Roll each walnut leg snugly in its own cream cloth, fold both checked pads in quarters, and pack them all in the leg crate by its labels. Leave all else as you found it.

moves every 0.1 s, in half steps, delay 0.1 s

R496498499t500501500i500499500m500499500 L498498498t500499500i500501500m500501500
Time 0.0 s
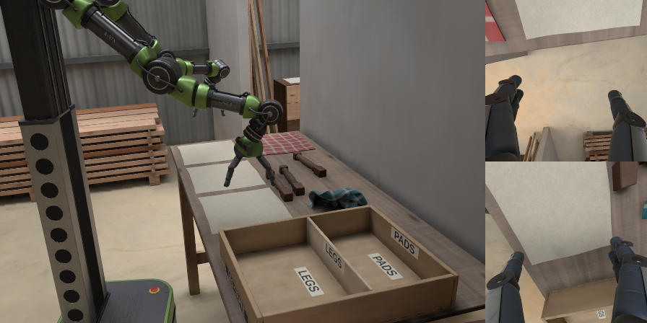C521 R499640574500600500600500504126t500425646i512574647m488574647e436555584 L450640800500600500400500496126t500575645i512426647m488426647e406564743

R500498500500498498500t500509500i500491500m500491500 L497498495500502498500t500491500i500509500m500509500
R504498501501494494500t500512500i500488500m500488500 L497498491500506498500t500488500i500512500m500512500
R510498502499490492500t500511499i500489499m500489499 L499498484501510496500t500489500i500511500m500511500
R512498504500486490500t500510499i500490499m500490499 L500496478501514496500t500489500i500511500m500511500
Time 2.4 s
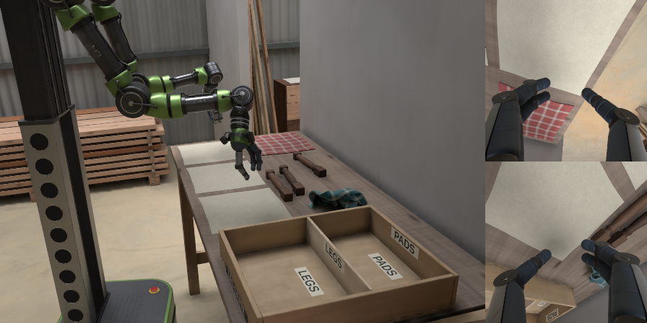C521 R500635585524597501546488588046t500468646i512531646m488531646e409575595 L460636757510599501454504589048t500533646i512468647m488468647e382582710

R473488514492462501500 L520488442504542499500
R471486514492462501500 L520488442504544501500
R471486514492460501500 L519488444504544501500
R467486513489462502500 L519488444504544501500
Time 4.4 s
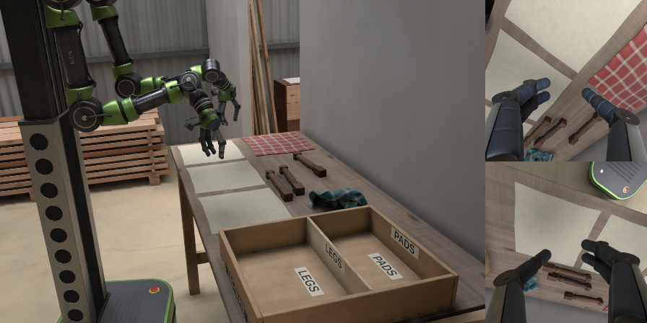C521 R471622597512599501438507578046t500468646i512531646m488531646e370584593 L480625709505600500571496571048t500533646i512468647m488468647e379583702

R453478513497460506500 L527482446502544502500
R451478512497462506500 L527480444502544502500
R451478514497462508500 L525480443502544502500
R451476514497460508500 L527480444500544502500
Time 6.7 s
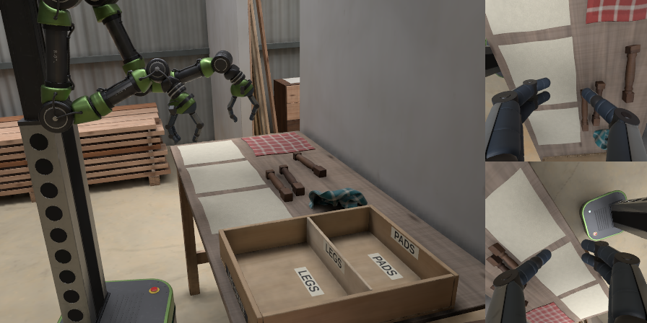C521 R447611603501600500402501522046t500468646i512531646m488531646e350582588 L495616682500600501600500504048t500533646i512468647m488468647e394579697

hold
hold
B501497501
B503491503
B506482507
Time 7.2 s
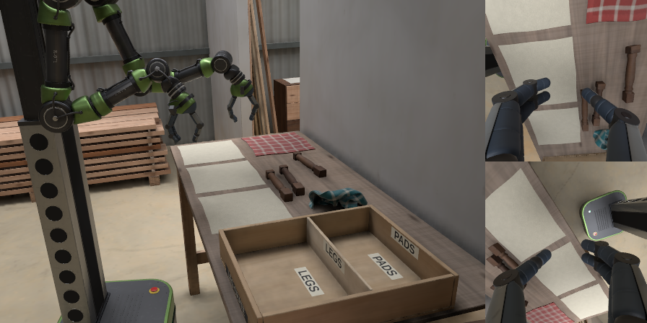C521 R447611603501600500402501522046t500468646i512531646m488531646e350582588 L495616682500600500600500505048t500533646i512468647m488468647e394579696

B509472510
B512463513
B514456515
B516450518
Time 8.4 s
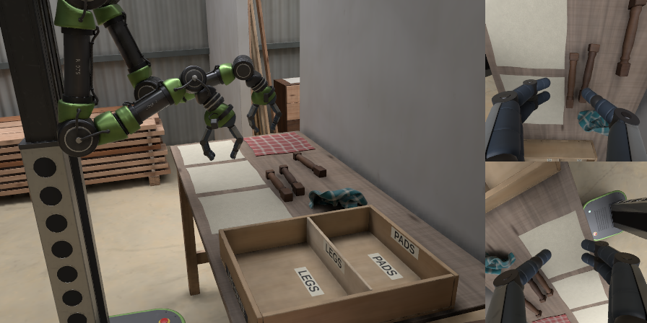C521 R482611556500600500400500506046t500468646i512531646m488531646e386583529 L516616642500600501598500521048t500533646i512468647m488468647e413579643

R494498504500500500500 B515453517
B513460514
B510468512
B508477509
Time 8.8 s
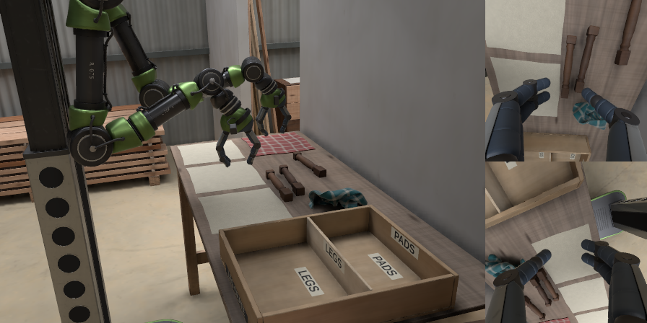C521 R493611544500600500400500501046t500468646i512531646m488531646e400582510 L523616631500600501597500525048t500533646i512468647m488468647e420579626

B505485505
hold
hold
hold
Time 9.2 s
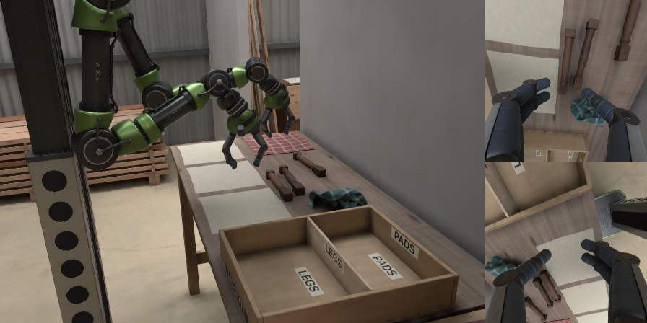C521 R496611541500600500400500500046t500468646i512531646m488531646e405582504 L525616628500600501596500527048t500533646i512468647m488468647e423579620

hold
hold
hold
hold
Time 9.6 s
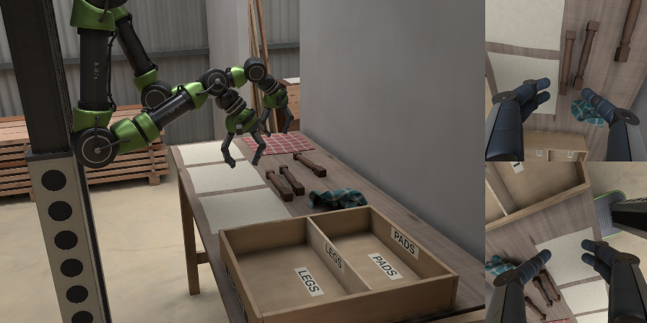C521 R496611542500600500400500500046t500468646i512531646m488531646e405582505 L525616629500600500596500527048t500533646i512468647m488468647e423579621

R498506499e500508500 L498506499e500508500
R496518500e500520500 L496518500e500520500
R495536502e500536500 L495536502e500536500
R497552501e500546500 L497552501e500546500
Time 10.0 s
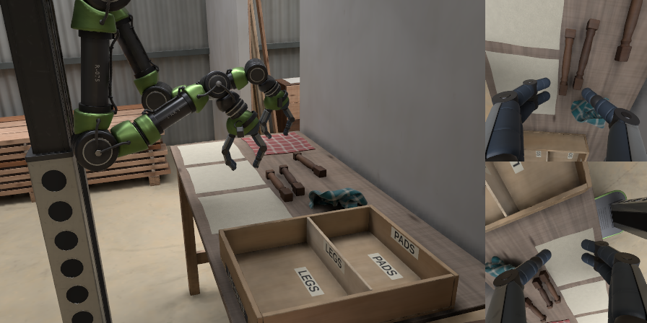C521 R496613541500600500400500500046t500468646i512531646m488531646e405584505 L525618629500600501596500527048t500533646i512468647m488468647e423580621

R498562499e498552499 L498562499e500552500
R498560499e500554500 L498560499e500554500
R498558499e500554500 L498558499e500554500
R498554499e500554500 L498554499e500554500
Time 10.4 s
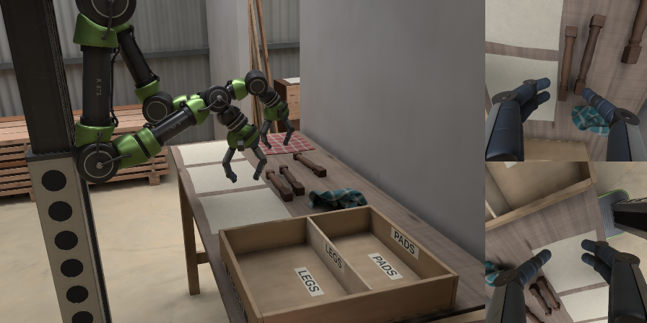C521 R496623541500600500400500500046t500468646i512531646m488531646e404592504 L525628629500600501596500527048t500533646i512468647m488468647e423588621

R498552499e502554501 L497552501e502554501
R497550501e502554501 L497550501e502554501
R497552501e502554501 L497550501e502554501
R497550501e502554501 L498550499e502554501
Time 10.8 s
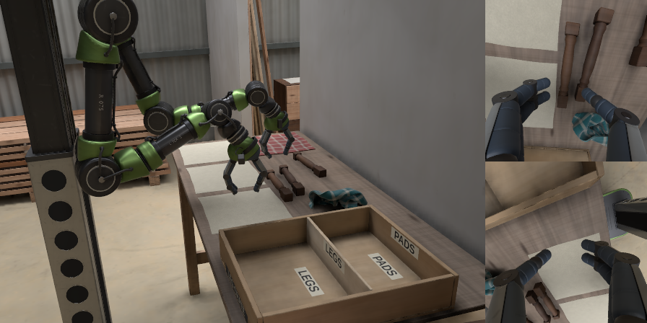C521 R496632541500600500400500500046t500468646i512531646m488531646e404601504 L525637629500600501596500527048t500533646i512468647m488468647e423597621

R498552499e502554501 L498552499e502554501
R498550499e502554501 L498550499e502554501
R498542499e506554502 L498542499e504552500
R498528499e506542502 L498528499e504540500
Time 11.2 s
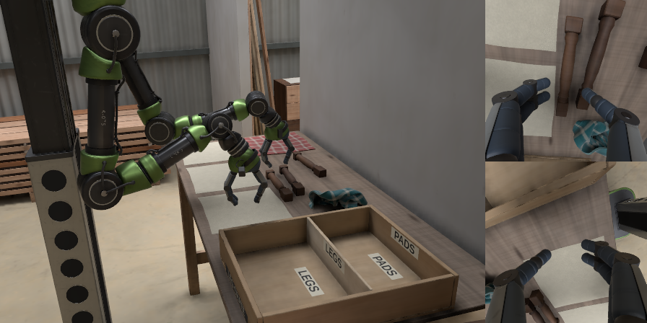C521 R496641541500600500400500500046t500468646i512531646m488531646e404610504 L525646629500600501596500527048t500533646i512468647m488468647e423606621

hold
hold
hold
hold
L497508501t500497500i500502500m500502500
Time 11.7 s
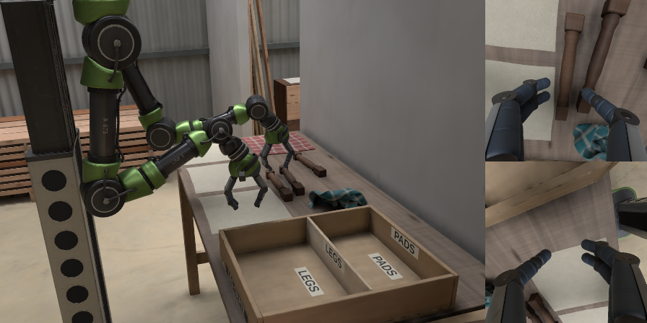C521 R496643541500600500400500500046t500468646i512531646m488531646e405615505 L525648629500600501596500527048t500533646i512468647m488468647e423611621

L498518499t500490498i500508499m500508499
L498532499500502500500t500496499i500503499m500503499
L501544498t500489497i500509498m500509498
L501550498t500504501i500498501m500498501
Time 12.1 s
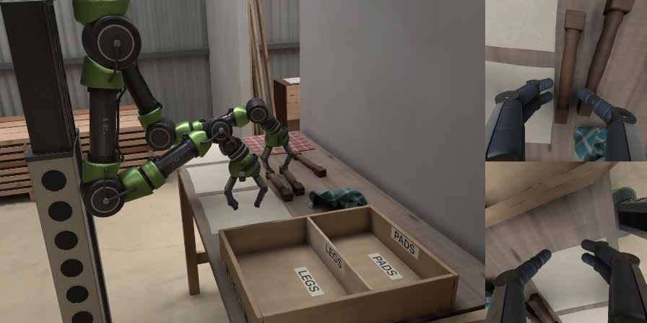C521 R496643541500600500400500500046t500468646i512531646m488531646e405615505 L525652629500600501597500526037t500526644i512473646m488473646e423612621

L499552497500502500500
L499552497i500496501m500496501
L499550497498504499500
L501544498
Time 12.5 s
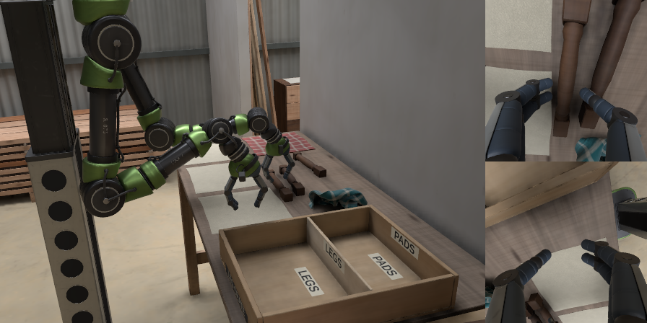C521 R496643541500600500400500500046t500468646i512531646m488531646e405615505 L525661628500600501597500525041t500530645i512471647m488471647e422612620

L501534498
L498520499
L498510499
hold
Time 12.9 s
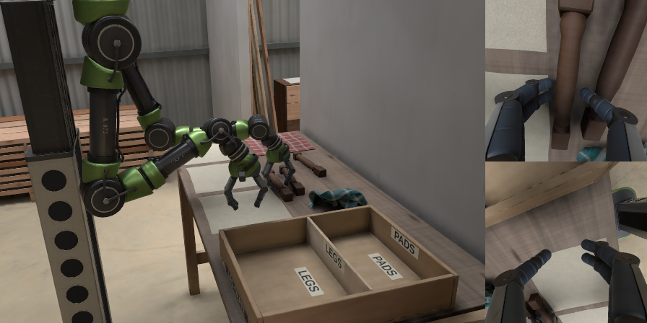C521 R496643541500600500400500500046t500468646i512531646m488531646e405615505 L526666628500600500597500524042t500530645i512471647m488471647e422612621

hold
hold
Lt500496500i500504500m500504500
Lt500495500i500505500m500505500
Lt500495500i500505500m500505500
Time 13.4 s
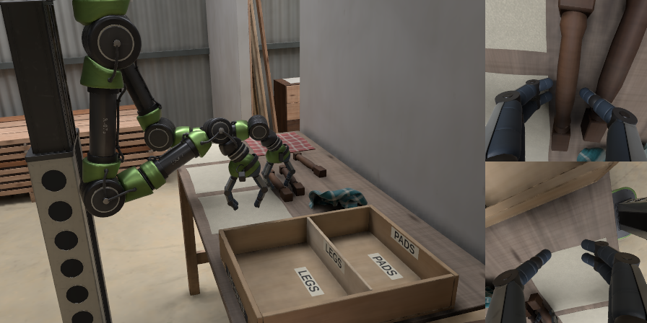C521 R496643541500600500400500500046t500468646i512531646m488531646e405615505 L526667628500600500597500524038t500528645i512473647m488473647e422612621

Lt500495500i500505500m500505500
Lt500495500i500505500m500505500
Lt500495500i500505500m500505500
Lt500499500i500501500m500501500
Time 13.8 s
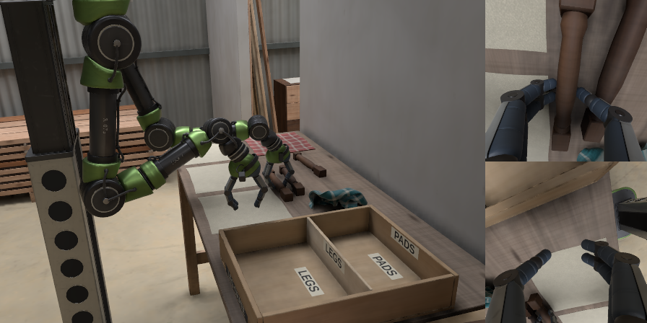C521 R496643541500600500400500500046t500468646i512531646m488531646e405615505 L526667628500600500597500524028t500523646i512478647m488478647e422612621

Lt500494498i500504499m500504499
Lt500488495i500509497m500509497
Lt500484494i500512496m500513496
Li500512496
Li500513496m500513496
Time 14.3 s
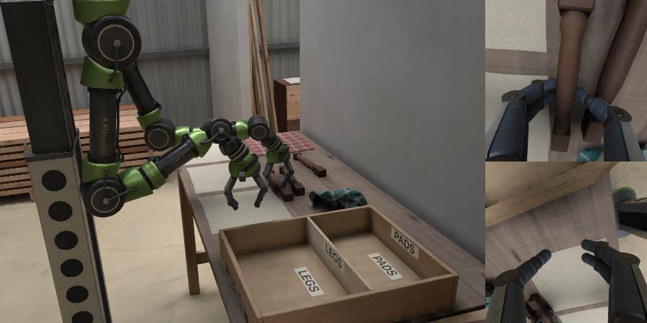C521 R496643541500600500400500500046t500468646i512531646m488531646e405615505 L526667628500600500597500524025t500521644i512479647m488479647e422612621

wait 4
L498492499
L496484498
L494476498
L493468497
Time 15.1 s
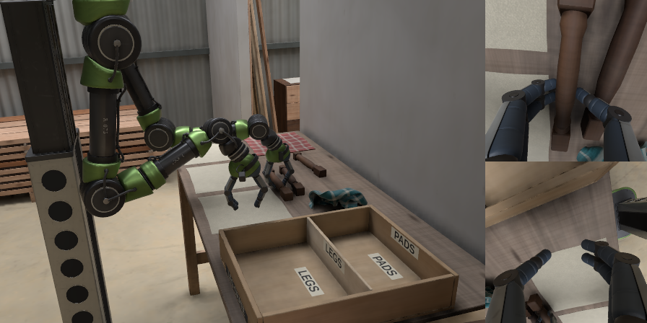C521 R496643541500600500400500500046t500468646i512531646m488531646e405615505 L525665628500600500597500524025t500521644i512479646m488479647e422612621

L491464496
L488462493
L483468489
L479474483
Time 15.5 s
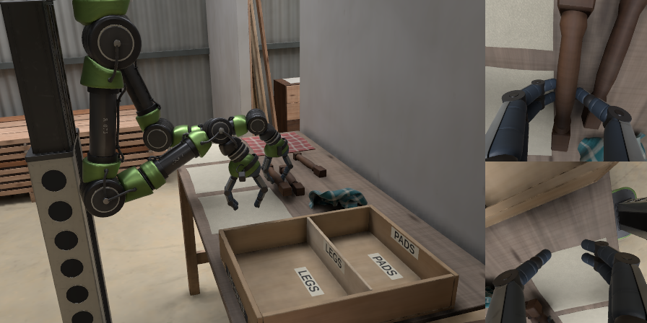C521 R496643541500600500400500500046t500468646i512531646m488531646e405615505 L524660627500600500597500524025t500521644i512479646m488479647e421612620

L474480474
L467484465
L462488456
L460488451
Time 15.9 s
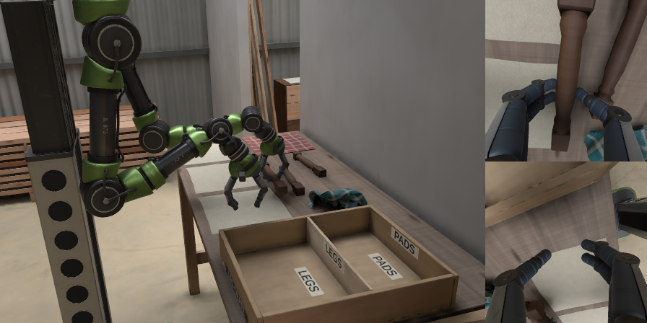C521 R496643541500600500400500500046t500468646i512531646m488531646e405615505 L520657623500600500597500524025t500521644i512479646m488479647e417613619

L457490446
L456490445
L454494444
L456494445
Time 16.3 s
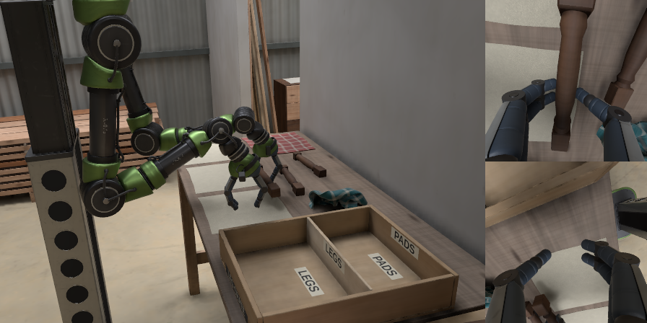C521 R496643541500600500400500500046t500468646i512531646m488531646e405615505 L513655614500600500597500524025t500521644i512479646m488479647e412615618

L455496447
L455498451500498500500
L452500452
L451502450
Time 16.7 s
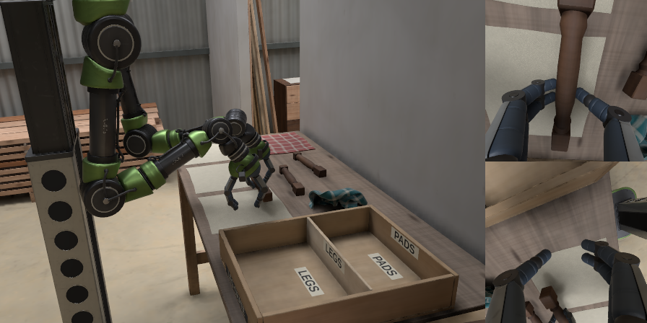C521 R496643541500600500400500500046t500468646i512531646m488531646e405615505 L506655605500600500597500524025t500521644i512479646m488479647e406616617

L448506448
L448508448
L448510453
L453512457
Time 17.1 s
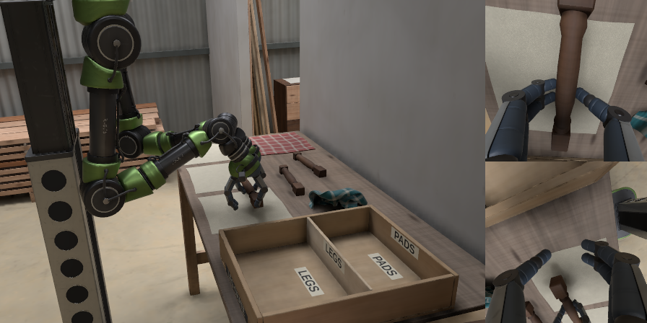C521 R496643541500600500400500500046t500468646i512531646m488531646e405615505 L497656596500600500597499525025t500521644i512479646m488479647e400616617

L458514461
L463518468m500514495
L473520476
L480524485
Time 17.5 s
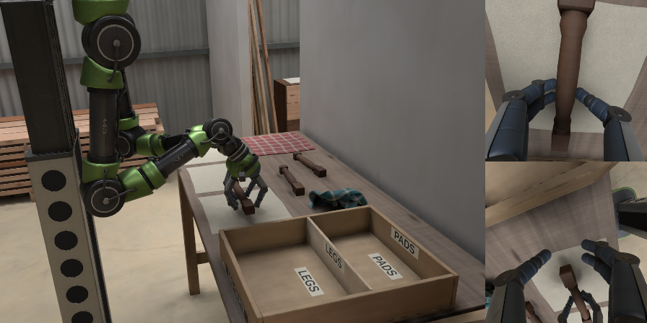C521 R496643541500600500400500500046t500468646i512531646m488531646e405615505 L491659590500600500597500525025t500521644i512479646m488479646e395617618

L489526491
L492528494
L495526496
L496520498
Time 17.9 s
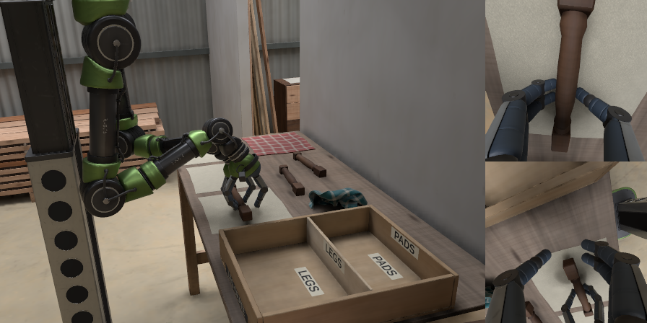C521 R496643541500600500400500500046t500468646i512531646m488531646e405615505 L489664588500600500597500525024t500521645i512479646m488479646e393617619

L496512498
hold
hold
hold
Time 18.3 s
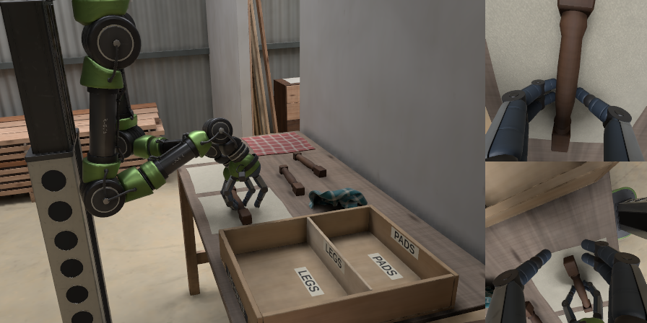C521 R496643541500600500400500500046t500468646i512531646m488531646e405615505 L489666588500600500597500525024t500521645i512479646m488479646e393617619

hold
L498500499
L499500497
L500500496
L500500496500502500500
L500500496
hold
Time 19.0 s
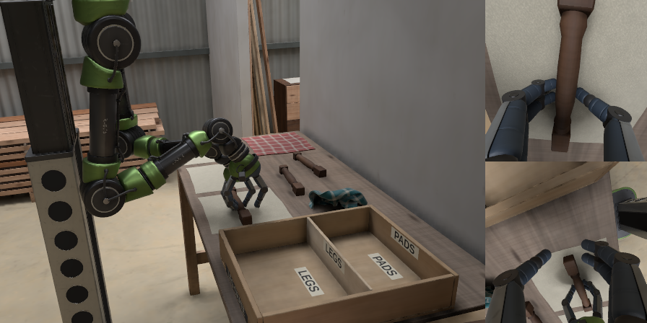C521 R496643541500600500400500500046t500468646i512531646m488531646e405615505 L489666588500600500597500525024t500521645i512479646m488479646e393617619

hold
hold
Lt500490497i500510497m500510497
Lt500497499i500504499m500504499
Lt500501500i500499500m500499500
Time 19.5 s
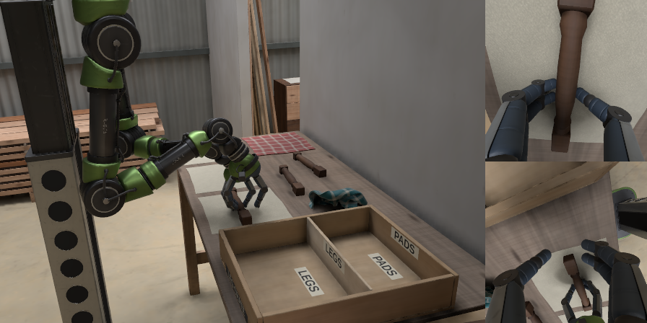C521 R496643541500600500400500500046t500468646i512531646m488531646e405615505 L489667587500600500597500524025t500521645i512479646m488479646e393617619

Lt500502500i500498500m500498500
Lt500502500i500496500m500496500
Lt500503500i500496500m500496500
Lt500507500i500493500m500493500
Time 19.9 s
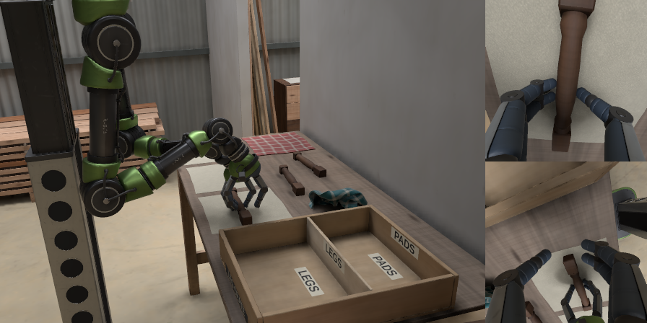C521 R496643541500600500400500500046t500468646i512531646m488531646e405615505 L489667587500600500597500524030t500524645i512477647m488477647e393617619

hold
hold
hold
hold
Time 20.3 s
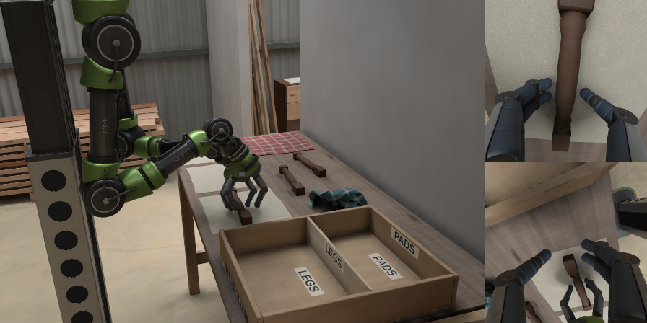C521 R496643541500600500400500500046t500468646i512531646m488531646e405615505 L489666587500600500597500524043t500531645i512470647m488470647e393617619

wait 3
R495500502t500501500 L497492501t500499500i500502500m500502500
R491502507500498500500t500509498i500494499m500494499 L497484501t500494499i500506499m500506499
R485504511500496500500t500503500i500497500m500497500 L497474501t500498500i500502500m500502500
R481508514500494500500t500508498i500494499m500494499 L496466500t500492499i500506499m500506499
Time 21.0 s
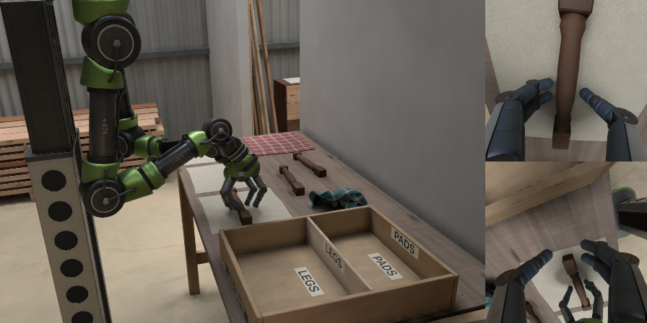C521 R495644542500600500400500499039t500473645i512528646m488528646e405615504 L489665587500600500597500524038t500528645i512473646m488473646e393617619

R475512518500494500500t500517495i500486497m500486497 L495460502t500501501i500499500m500499500
R472516521500492500500t500498501i500500501m500500501 L491460505m500499500
R469518524500492500500 L483466510500498500500
R466520525500490500500 L473474517
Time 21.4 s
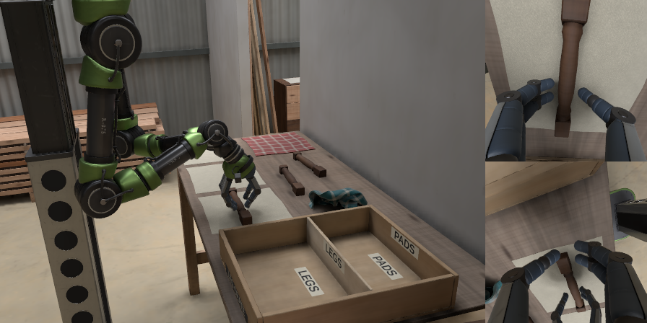C521 R492646545500600500400500495026t500479644i512522646m488522646e403614502 L488659588500600500597500524037t500527645i512474646m488474646e393617619

R466520525500490500500 L462480525500498500500
R466522525500490500500 L452484532500498500500
R467522523500492500500 L444488536
R465524522500490500500 L443492535500498500500
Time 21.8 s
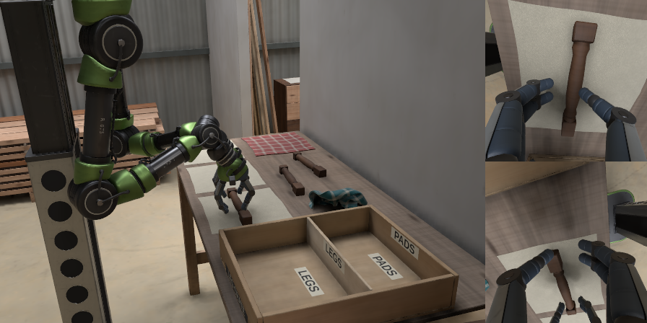C521 R486650549500600500401500490037t500472646i512527647m488527647e401613498 L482656592500600500597500525038t500528645i512473646m488473646e388617621

R465524522500490500500 L444498536
R465524522500488500500 L447502534
R463524522502488501500 L446506536
R463524522502488501500 L444510536
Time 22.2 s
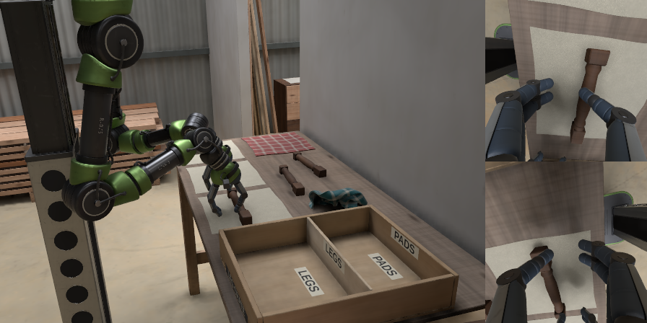C521 R481654553500600499401500484038t500472646i512527647m488527647e400612494 L473655598500600500597500526038t500528646i512473646m488473646e378616625

R464526520502486501500 L448516533
R469528518500488500500 L451520530
R477532514500490500500 L462524525
R485534511500492500500 L468528519
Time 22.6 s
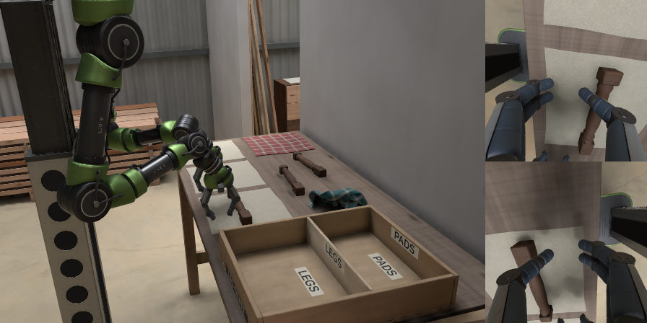C521 R475658556500600500403500476038t500472646i512527647m488527647e399611490 L465658604500600500597500526038t500528646i512473646m488473646e368613628

R491532507 L480532511
R493530506 L486534507
R497524503 L492528503
R497518501 L495522502
